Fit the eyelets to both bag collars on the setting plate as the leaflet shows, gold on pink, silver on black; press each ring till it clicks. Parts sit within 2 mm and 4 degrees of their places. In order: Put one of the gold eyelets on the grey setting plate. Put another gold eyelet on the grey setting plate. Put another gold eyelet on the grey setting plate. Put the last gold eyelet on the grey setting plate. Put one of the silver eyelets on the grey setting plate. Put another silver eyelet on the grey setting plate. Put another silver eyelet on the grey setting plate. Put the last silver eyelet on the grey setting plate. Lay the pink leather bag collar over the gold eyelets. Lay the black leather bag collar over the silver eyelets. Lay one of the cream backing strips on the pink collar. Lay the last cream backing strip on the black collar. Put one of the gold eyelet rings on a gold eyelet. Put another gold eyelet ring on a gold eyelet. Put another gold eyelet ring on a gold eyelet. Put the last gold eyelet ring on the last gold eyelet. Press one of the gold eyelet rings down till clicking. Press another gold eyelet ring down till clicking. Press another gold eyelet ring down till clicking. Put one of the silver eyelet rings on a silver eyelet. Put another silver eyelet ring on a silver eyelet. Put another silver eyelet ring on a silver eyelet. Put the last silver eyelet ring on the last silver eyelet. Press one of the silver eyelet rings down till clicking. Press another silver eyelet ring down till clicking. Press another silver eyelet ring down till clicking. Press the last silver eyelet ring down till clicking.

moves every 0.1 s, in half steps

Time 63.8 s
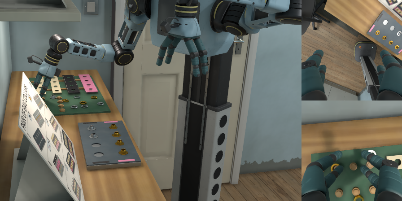C520 R382640659459591492483501599037t519473631i519526631m481527631r481473631e468605704 L520569521500600500428500569112t519566631i519434631m481434631r481566631e595527532

R439510581501522501500
R464508550501514501500
Re491494505
hold
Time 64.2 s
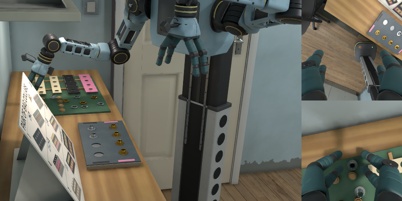C520 R373642670459591496493501600037t519473631i519526631m481527631r481473631e465604704 L520569521500600500428500569112t519566631i519434631m481434631r481566631e595527532

hold
hold
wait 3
R501498499
hold
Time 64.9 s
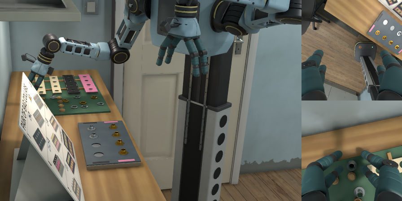C520 R373642670458591497494501600037t519473631i519526631m481527631r481473631e464604704 L520569521500600500428500569112t519566631i519434631m481434631r481566631e595526532

hold
hold
R503512503t500505500i500495500m500495500r500505500
R504524502
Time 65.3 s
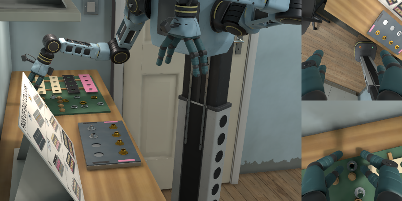C520 R373643670458591497494501600033t519476631i519525631m481525631r481475631e465604704 L520569521500600500428500569112t519566631i519434631m481434631r481566631e595526532

R504532502t500506500i500495500r500505500
R503532500t500506500i500495500m500495500r500505500
R501526501t500506500i500495500m500495500r500505500
R501518501t500506500i500495500r500505500
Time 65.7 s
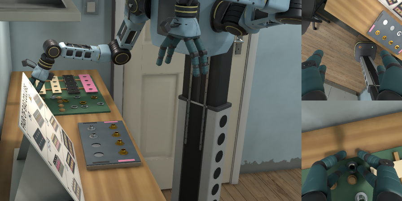C520 R373648669458591497494501600020t519483631i519519631m481519631r481481631e466605703 L520569521500600500428500569112t519566631i519434631m481434631r481566631e595526532

Rt500506500i500495500m500495500r500505500
Rt500506500i500495500m500496500r500505500
Rt500506500i500495500m500495500r500505500
R503496500t500506500i500495500m500495500r500506500
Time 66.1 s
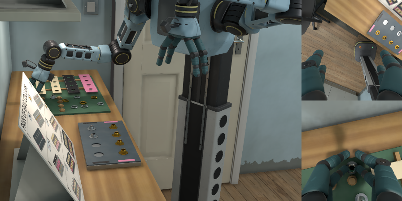C520 R374649669458591497494501600007t519490631i519513631m481517631r481484632e466605703 L520569521500600500428500569112t519566631i519434631m481434631r481566631e595526532

R504478496500498500500t500506500i500495500m500499500r500504500
R515458486500494500500t500505500i500495500r500501499
R537450457500484500500i500495500m500500499
R565458426500472500500i500495500e517502509
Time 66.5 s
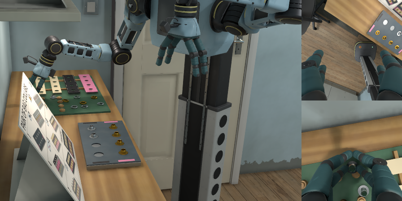C520 R377642665458591495488500599000t519495632i519509632m481517632r481485632e466605704 L520569521500600500428500569112t519566631i519434631m481434631r481566631e595526532

R587474400500462500500t500503498i500497498m500495498r500506498e522504506
R597486387500456500500t500504498i500495497m500493498r500508498e523506504
R603496382500452500500m500493498e520508495
R603498379499452499500e515510489
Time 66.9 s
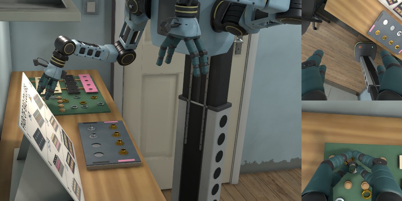C520 R393640646460590485463499593000t519496631i519508631m481517631r481486631e470606705 L520569521500600500428500569112t519566631i519434631m481434631r481566631e595526532

R603500379499452499500e508510482
R603500379499452499500e502510476
R603500379499452499500e497512470
R603498379499452499500e494512462
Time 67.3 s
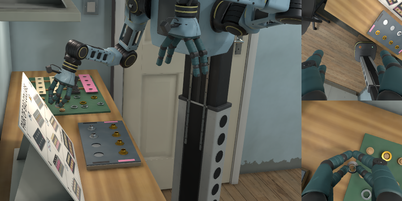C520 R411640624466591475439499579000t519496631i519508631m481517631r481486631e471608701 L520569520500600500428500569112t519566631i519434631m481434631r481566631e595526532

R603498379499452499500e492514453
R603498379499452499500e489514444
R603500379499452499500i500496498e489514436
R603500379499452499500e491512429
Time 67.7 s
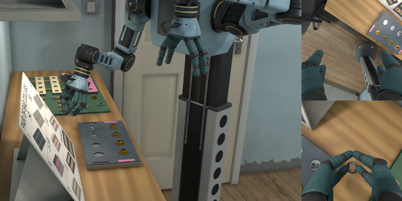C520 R429640603475591467420499560000t519496631i519508631m481517631r481486631e470610692 L520569520500600500428500569112t519566631i519434631m481434631r481566631e595526532

R603498379499452499500e493510422
R602498377497452500500e493508413
R595498373497452500500t500502499e493502405
R586498370499450499500e491494396
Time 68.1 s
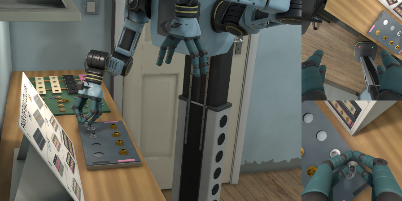C520 R446640581485591461406499535000t519496631i519509631m481517631r481486631e468611677 L520569520500600500428500569112t519566631i519434631m481434631r481566631e595527532

R572496367499450499500
R559498370499452499500
R545498390497460500500
R531498416497470500500i500496499
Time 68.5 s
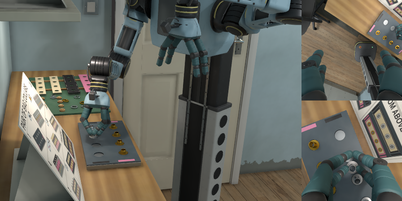C520 R455641560496591459400500510000t519496631i519509631m481517631r481486631e467608658 L520569520500600500428500569112t519566631i519434631m481434631r481566631e595526532

R517498451497482500500
hold
hold
Ri500497498
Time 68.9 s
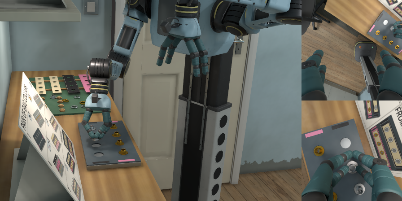C520 R457640555498591458400500504000t519496631i519509631m481517631r481486631e467606653 L520569520500600500428500569112t519566631i519434631m481434631r481566631e595526532

hold
hold
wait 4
R500510506
R500520506
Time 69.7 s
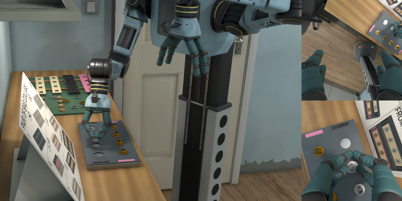C520 R457641555498591458400500504000t519496631i519509630m481517631r481486631e467606653 L520569520500600500428500569112t519566631i519434631m481434631r481566631e595526532

R500528506
R501526504
R501522504
R501516504
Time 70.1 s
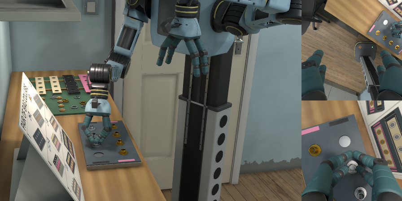C520 R457645556498591458400500504000t519496631i519509630m481517631r481486631e468607654 L520569520500600500428500569112t519566631i519434631m481434631r481566631e595526532

R500510503
hold
hold
hold
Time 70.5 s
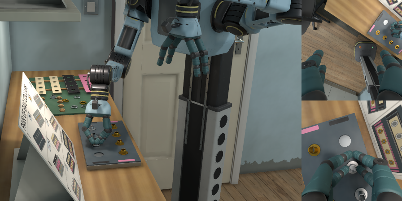C520 R457646556498591458400500504000t519496631i519509630m481517631r481487631e468607654 L520569520500600500428500569112t519566631i519434631m481434631r481566631e595526532

hold
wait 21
R497504503t500501499
R497502503t500495500i500503500m500498499r500500499
R498500504t500484501i500513501m500505500r500492500
